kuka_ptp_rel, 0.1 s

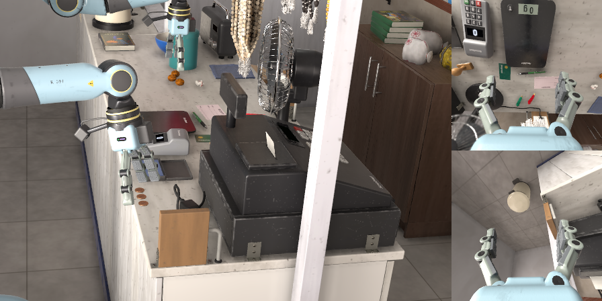R joints -4 61 101 48 -82 36, 399 -554 198, 20 -18 -96, 43 90 -8, 104. L joints 49 0 53 0 -102 0, 614 241 199, 0 0 -100, 0 100 0, 104. Torso joints 620. Camera 210 -1853 889, 24 88 -41, 97 -23 7

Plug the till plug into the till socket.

R: PTP_REL {A1 1.97, A2 -5.10, A3 -0.50, A4 -6.05, A5 -1.86, A6 2.31}
